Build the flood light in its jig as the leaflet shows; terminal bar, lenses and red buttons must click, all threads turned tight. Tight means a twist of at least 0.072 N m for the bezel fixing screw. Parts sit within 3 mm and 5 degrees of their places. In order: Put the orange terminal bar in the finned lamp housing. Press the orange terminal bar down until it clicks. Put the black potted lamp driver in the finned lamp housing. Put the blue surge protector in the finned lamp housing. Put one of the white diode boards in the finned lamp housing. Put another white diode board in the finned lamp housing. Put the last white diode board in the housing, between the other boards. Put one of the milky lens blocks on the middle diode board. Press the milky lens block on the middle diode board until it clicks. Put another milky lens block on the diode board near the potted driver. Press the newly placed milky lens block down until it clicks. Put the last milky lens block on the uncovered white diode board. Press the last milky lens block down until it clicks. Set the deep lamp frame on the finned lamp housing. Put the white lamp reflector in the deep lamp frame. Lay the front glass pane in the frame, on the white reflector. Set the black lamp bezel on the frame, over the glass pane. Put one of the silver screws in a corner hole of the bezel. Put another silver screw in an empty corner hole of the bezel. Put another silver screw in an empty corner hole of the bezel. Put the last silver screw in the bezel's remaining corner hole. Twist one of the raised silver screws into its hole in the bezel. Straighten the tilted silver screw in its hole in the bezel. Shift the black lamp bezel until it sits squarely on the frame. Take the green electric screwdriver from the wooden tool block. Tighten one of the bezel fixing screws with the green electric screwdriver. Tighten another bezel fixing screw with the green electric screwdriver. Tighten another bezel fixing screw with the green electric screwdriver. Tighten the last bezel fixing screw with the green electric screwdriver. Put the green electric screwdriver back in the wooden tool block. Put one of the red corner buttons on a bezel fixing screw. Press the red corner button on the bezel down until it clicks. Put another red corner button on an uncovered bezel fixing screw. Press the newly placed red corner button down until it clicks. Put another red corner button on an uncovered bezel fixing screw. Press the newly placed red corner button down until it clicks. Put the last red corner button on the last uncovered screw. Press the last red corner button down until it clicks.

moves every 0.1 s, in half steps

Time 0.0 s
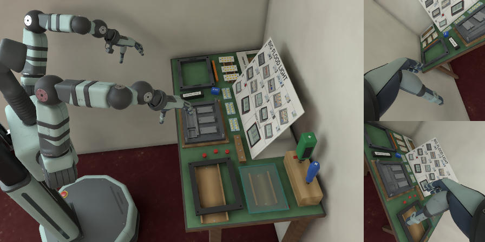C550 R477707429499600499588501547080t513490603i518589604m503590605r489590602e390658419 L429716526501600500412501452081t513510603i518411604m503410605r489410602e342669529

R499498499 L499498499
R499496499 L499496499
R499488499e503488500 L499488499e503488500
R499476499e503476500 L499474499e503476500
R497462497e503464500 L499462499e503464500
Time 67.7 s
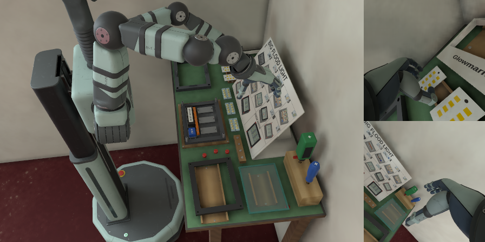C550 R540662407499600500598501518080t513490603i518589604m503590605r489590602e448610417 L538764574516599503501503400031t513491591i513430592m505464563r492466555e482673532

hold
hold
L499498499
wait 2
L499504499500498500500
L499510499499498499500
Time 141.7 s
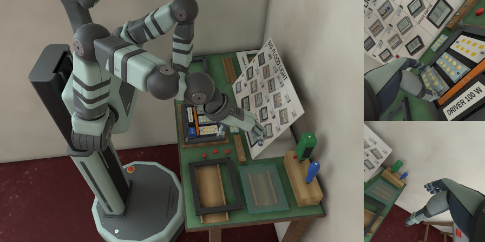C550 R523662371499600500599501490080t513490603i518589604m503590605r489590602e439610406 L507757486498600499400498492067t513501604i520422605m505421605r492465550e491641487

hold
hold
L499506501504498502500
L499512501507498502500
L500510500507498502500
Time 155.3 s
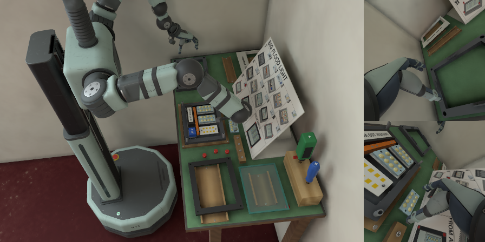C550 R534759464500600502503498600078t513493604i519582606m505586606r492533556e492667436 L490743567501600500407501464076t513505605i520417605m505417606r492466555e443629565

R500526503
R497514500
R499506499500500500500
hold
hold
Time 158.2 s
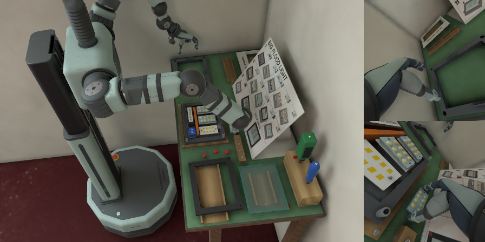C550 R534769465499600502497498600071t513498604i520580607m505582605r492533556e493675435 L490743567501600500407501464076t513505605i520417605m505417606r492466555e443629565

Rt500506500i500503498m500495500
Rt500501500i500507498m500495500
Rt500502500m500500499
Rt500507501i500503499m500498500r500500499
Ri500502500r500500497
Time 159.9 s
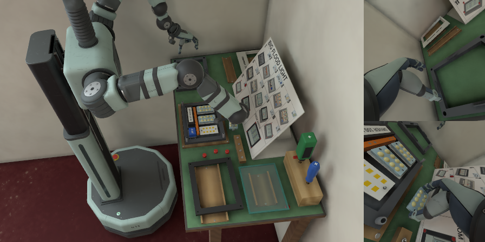C550 R533762465499600501511499599068t513501605i520585606m505580605r492535551e492667437 L490743567501600500407501464076t513505605i520417605m505417606r492466555e443629565

R473458494499560501500
R465460491499566501500
R458468489499568501500
R453474486499568501500
R451482484497568503500
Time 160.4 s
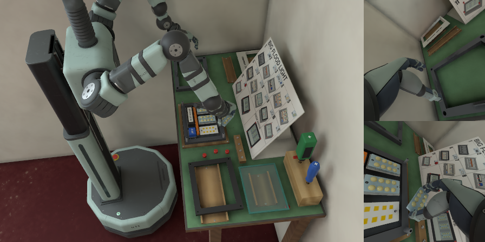C550 R523754462499600500565501576068t513501605i520585606m505580605r492534551e483646447 L490743567501600500407501464076t513505605i520417605m505417606r492466555e443629565

R449490484497568503500e463454530
R447500486499568501500e468462518
R447506486500568503500e475472508
R453510486500562503500e485484510
R460512488500556503500t499503500m500495500e492496512
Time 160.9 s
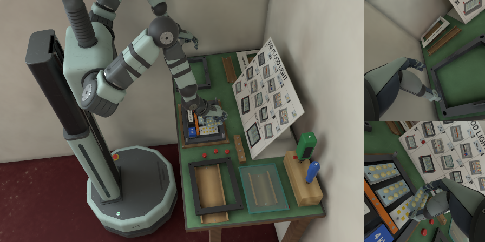C550 R511754458496600499596504528068t513501605i520585606m505580605r492534551e475637452 L490743567501600500407501464076t513505605i520417605m505417606r492466555e443629565

R469514490499544501500e499506511
R479514492499532501500e504512507
R489512494500518500500e508514506
R495512497e510514505
R497508497e507510502
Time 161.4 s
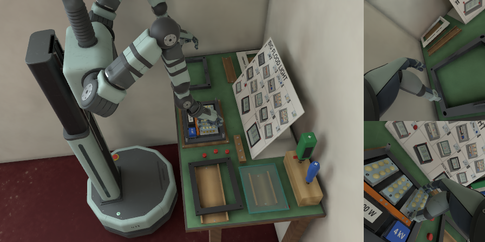C550 R507758457496600500600504508069t512501604i520585606m505580605r492534551e476639454 L490743567501600500407501464076t513505605i520417605m505417606r492466555e443629565

hold
hold
hold
R499500499
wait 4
R497504497501500499500
R496510496
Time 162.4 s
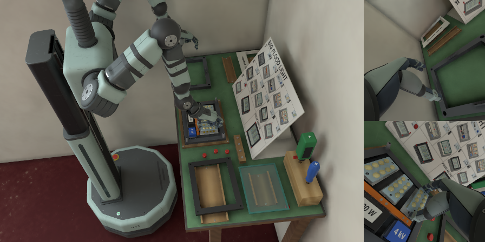C550 R507759457496600500600504509069t512501604i520585606m505580605r492534551e477640454 L490743567501600500407501464076t513505605i520417605m505417606r492466555e443629565

R496512496501500499500
R499508499
R499506499t501505500m500496500
R499504499
R499504499
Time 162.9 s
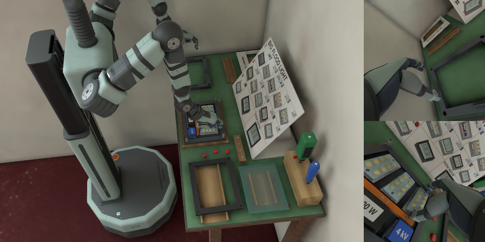C550 R507761457497600501600503509069t513501604i520585606m505580605r492534551e478643454 L490743567501600500407501464076t513505605i520417605m505417606r492466555e443629565

hold
R499502499
R499502499
R499502499
R497502500
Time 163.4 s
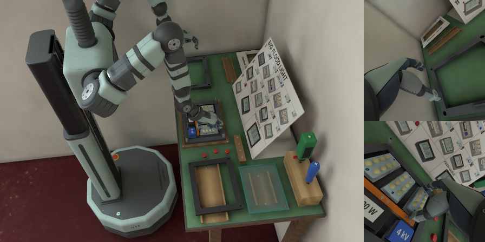C550 R507762457497600501600503509069t513501604i520585606m505580605r492534551e479643454 L490743567501600500407501464076t513505605i520417605m505417606r492466555e443629565

hold
hold
R499500499t499504500m500497500
hold
hold
R499500499494500500500e498502507
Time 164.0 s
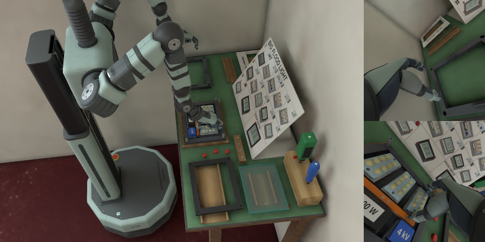C550 R507762457497600501600503509069t513501604i520585606m505579605r492534551e479644454 L490743567501600500407501464076t513505605i520417605m505417606r492466555e443629565

R499498501487498501500e493502517
R499496501483498499500e492500518
R500494503483498499500
R500494503484498500500t499506500i500498500m500496500e494500514
R499494501484498500500t501507501
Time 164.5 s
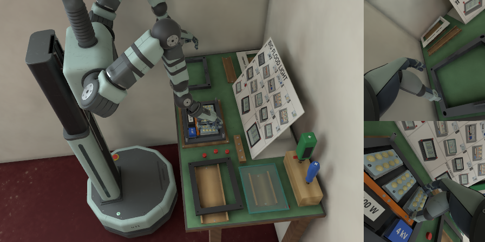C550 R507761457496599487599505510066t512502604i520584606m505577605r492534551e476643458 L490743567501600500407501464076t513505605i520417605m505417606r492466555e443629565

Rt501507501i500498500m500497500e500502506
hold
R501500499500498500500i500499500e508504488
R501502499e508504485
Re508504488
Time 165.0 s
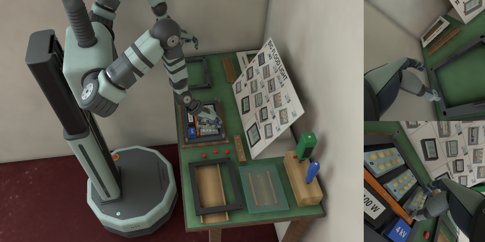C550 R506761457496598483599506511062t513503605i519582606m505574605r492535551e477643458 L490743567502600500407501464076t513505605i520417605m505417606r492466555e443629565

hold
hold
R499500499
hold
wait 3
R499500499500500497500
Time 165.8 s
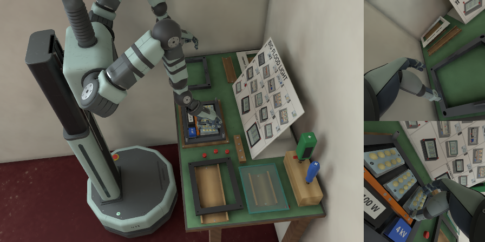C550 R506761457497598483599505511062t513504605i519582606m505574605r492534551e477643457 L490743567501600500407501464076t513505605i520417605m505417606r492466555e443629565

Re509508489
R499502499502500496500
R500502497500500494500e512512489
R499502499500500494500
hold
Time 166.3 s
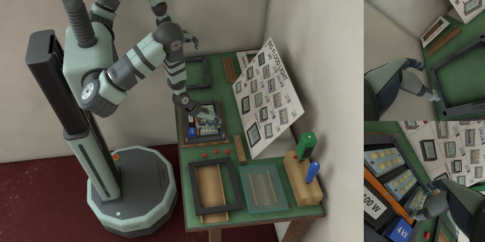C550 R506761457500599483599501511061t513504605i519582606m505574605r492534551e479645456 L490743567501600500407501464076t513505605i520417605m505417606r492466555e443629565

R499500499500500497500
hold
hold
R500500497
hold
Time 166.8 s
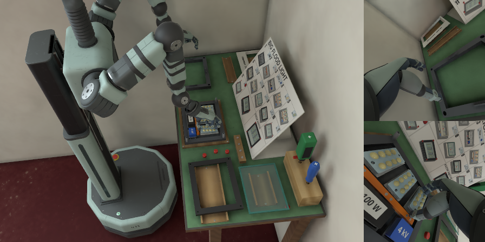C550 R506761457501599483599501511061t513504605i519582606m505574605r492534551e479646457 L490743567501600500407501464076t513505605i520417605m505417606r492466555e443629565

Rt500502500i500501500m500502500r500500501
R500498497t500496500m500507500r500500503
Rt500492500i500502500m500509500r500499504
R499496499t500492500r500499504
R499496499m500504500
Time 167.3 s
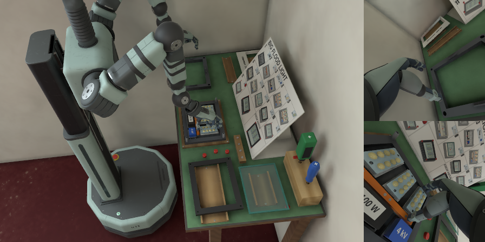C550 R506761457501599483599500511075t513496605i520584606m505583605r492533555e479645457 L490743567501600500407501464076t513505605i520417605m505417606r492466555e443629565

R497494500r500500501
R499492499
R501492499
R516494500
R531496499
